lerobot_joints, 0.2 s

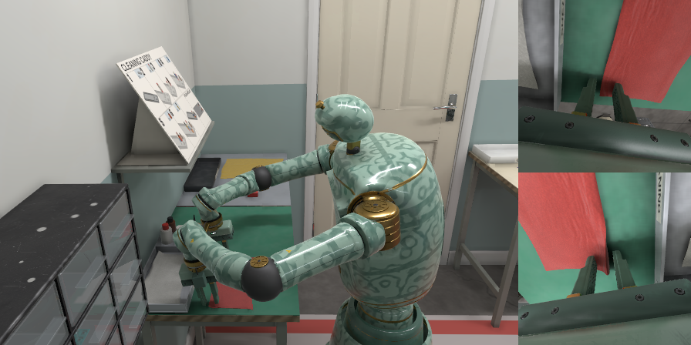R joints 87 9 -73 75 123 -129 19, 544 -29 17, -17 -2 -98, 98 0 -17, 26. L joints 98 35 -90 87 127 -110 -2, 553 184 18, -17 -1 -98, -98 -1 17, 26. Torso joints 177. Base. Camera 362 1092 788, 4 -92 -39, -100 -4 -3
{"right_j1.pos": 87.0, "right_j2.pos": 9.2, "right_j3.pos": -73.1, "right_j4.pos": 75.0, "right_j5.pos": 122.7, "right_j6.pos": -129.5, "right_j7.pos": 19.5, "right_grip.pos": 24, "left_j1.pos": 97.9, "left_j2.pos": 34.7, "left_j3.pos": -89.9, "left_j4.pos": 86.9, "left_j5.pos": 127.1, "left_j6.pos": -110.4, "left_j7.pos": -1.5, "left_grip.pos": 24, "t1.pos": 177.1, "forward.pos": 0.0, "left.pos": 0.0, "turn_left.pos": 0.0}

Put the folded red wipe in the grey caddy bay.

{"right_j1.pos": 86.3, "right_j2.pos": 9.0, "right_j3.pos": -73.0, "right_j4.pos": 74.7, "right_j5.pos": 121.7, "right_j6.pos": -129.0, "right_j7.pos": 18.9, "right_grip.pos": 24, "left_j1.pos": 97.4, "left_j2.pos": 34.5, "left_j3.pos": -89.8, "left_j4.pos": 86.5, "left_j5.pos": 126.4, "left_j6.pos": -110.0, "left_j7.pos": -2.1, "left_grip.pos": 24, "t1.pos": 177.1, "forward.pos": -0.1, "left.pos": 0.0, "turn_left.pos": 0.0}
